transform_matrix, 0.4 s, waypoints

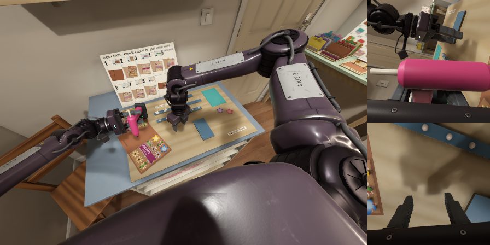R 458 -145 60, 0 0 -100, 40 -92 0, 52. L 523 29 144, 2 -99 -11, -18 11 -98, 48. Base. Head -23 55. Camera 124 -27 599, 53 -22 -82, -38 -92 0
right matrix: 0.919 0.395 -0.002 0.458 0.395 -0.919 -0.002 -0.145 -0.003 0.001 -1.000 0.060; gripper: 0.052
left matrix: -0.984 -0.176 0.017 0.523 -0.036 0.107 -0.994 0.029 0.173 -0.979 -0.112 0.144; gripper: 0.048
base: 0.000 0.000 0.000
head: -0.395 0.959

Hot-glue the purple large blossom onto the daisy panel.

right matrix: 0.890 0.455 -0.002 0.472 0.455 -0.890 0.001 -0.248 -0.001 -0.001 -1.000 0.060
left matrix: -0.984 -0.175 0.025 0.484 -0.044 0.103 -0.994 0.044 0.171 -0.979 -0.109 0.144; gripper: 0.047
